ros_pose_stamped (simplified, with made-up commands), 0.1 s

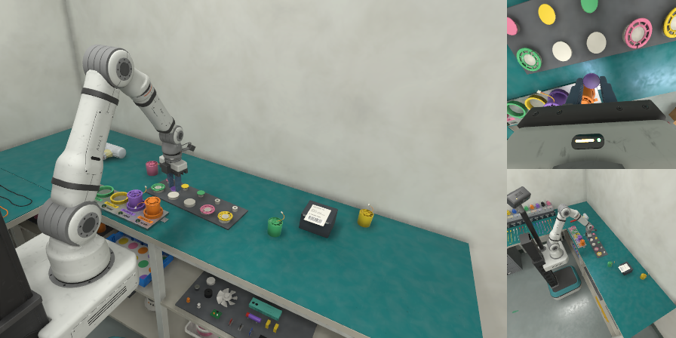R 508 32 117, 0 -1 -100, -21 -98 1, 32. Base. Camera -338 -671 807, 80 35 -48, 43 -90 7
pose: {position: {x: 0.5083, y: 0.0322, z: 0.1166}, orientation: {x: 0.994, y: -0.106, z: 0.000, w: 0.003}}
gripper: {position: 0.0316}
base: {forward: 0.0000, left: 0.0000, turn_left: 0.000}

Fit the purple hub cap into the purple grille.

pose: {position: {x: 0.4770, y: 0.0918, z: 0.1193}, orientation: {x: 0.996, y: -0.089, z: -0.004, w: 0.001}}
gripper: {position: 0.0000}
